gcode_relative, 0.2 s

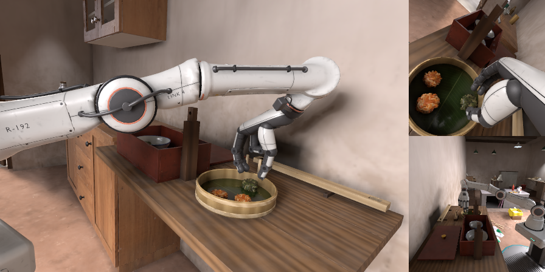R 618 -400 75, 2 -2 -100, 33 94 -1, 42, tips 21 35 177, 34 98 178, 9 98 178, -14 57 94, -30 55 85. Base. Camera -16 -585 307, 85 47 -22, 50 -86 8

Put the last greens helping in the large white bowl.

G91 G1 X-0.2 Y-0.1 Z-16.6 A0.0 B0.0 C0.0 S46.8
